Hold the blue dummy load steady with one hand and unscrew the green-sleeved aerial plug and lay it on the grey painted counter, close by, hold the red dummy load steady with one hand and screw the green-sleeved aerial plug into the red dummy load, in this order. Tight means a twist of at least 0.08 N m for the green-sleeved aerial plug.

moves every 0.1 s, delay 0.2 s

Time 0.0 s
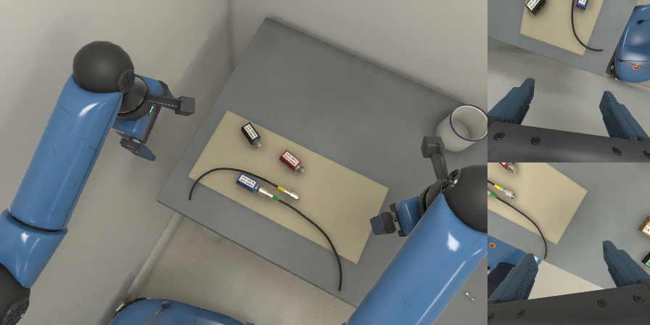C572 R565666277505600507597494523094e521634210 L458672319511599505467508406094e417631246

hold
B502498496
B508494486
L501500500 B515489474
B522484464
B526480457
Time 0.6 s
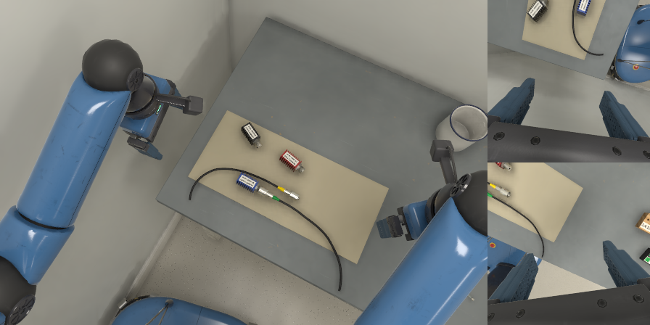C572 R574665273506600507598493517094e526634209 L469672321512599505461509408094e423631250

B527478454
R502501500 B525479455
B522482461
B516487470
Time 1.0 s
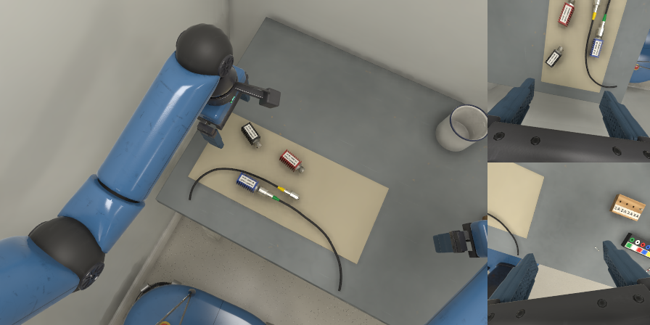C572 R600667264505600506600494504094e542634206 L503673326511599502449508414094e445631261

B509493483
hold
hold
hold
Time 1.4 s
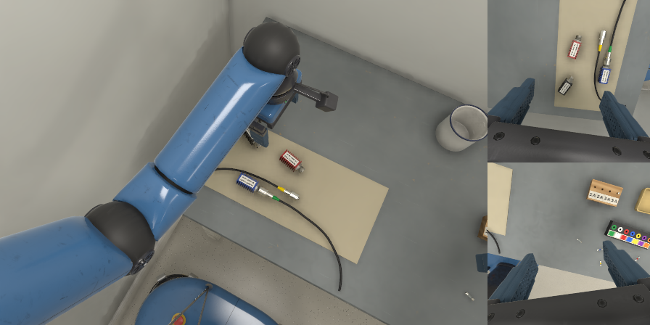C572 R607666259506600506600494500094e548634204 L512672325511599502446508416094e455631264

hold
hold
hold
hold
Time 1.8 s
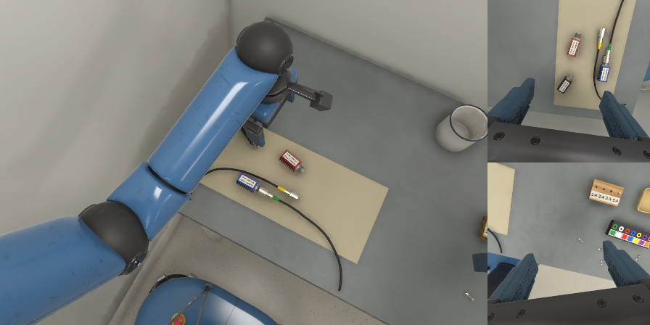C572 R606666259506600506600494500094e548634204 L511672325512599502446508416094e454631264

hold
hold
hold
R500504500e500504500 L500504500e500504500
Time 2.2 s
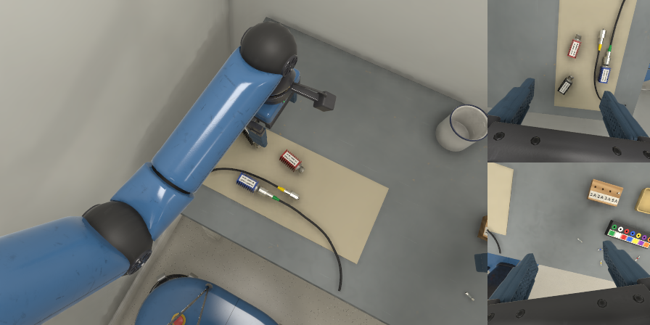C572 R606666259506600506600494500094e548634204 L512672325512599502446508416094e455631264

R501512500e500512500 L501512500e500512500
R501520500e500519500 L501520500e500519500
R500525500e499522499 L500524500e499522499
R499525500e499522499 L500525500e499522499
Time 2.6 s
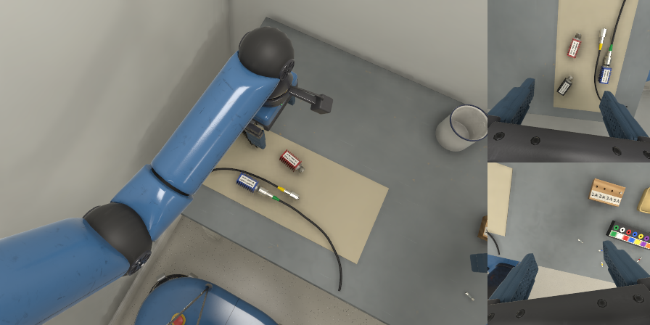C572 R606671259506600506600494500094e548639204 L512677325512599502446508416094e455635264

R499522500e499521499 L499522500e500521500
R500519500e500520500 L499519500e500520500
R500515499e501520501 L500515500e500520500
R500508499e501514501 L500508499e501514501
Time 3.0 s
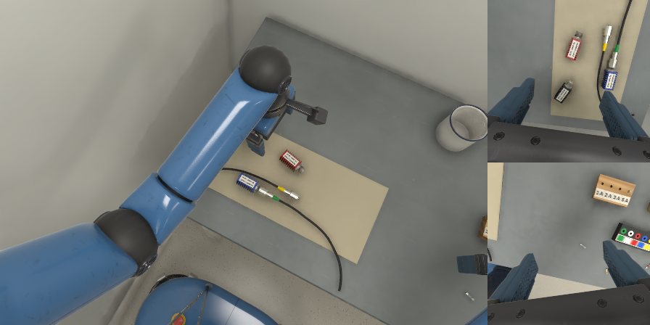C572 R606681260506600506600494500094e547648204 L511687325512599502446508416094e454645264

hold
hold
hold
hold
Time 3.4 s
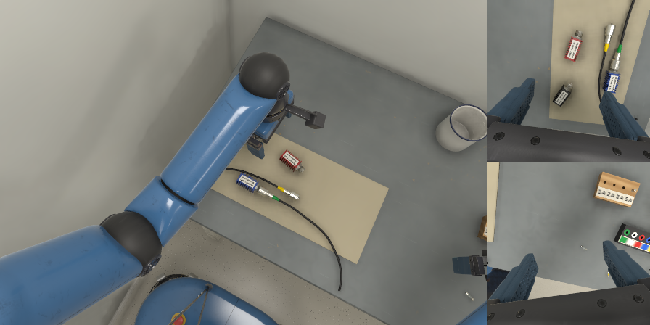C572 R606683259506600506600494500094e548652204 L512689325512599502446508416094e455648264

R493501504502499501460 L499501499499500499460
R486501509504498503460 L498503497498500497460
R474502515506497505460 L495505495497500495460
R463502522508495507460 L492506493495499494500
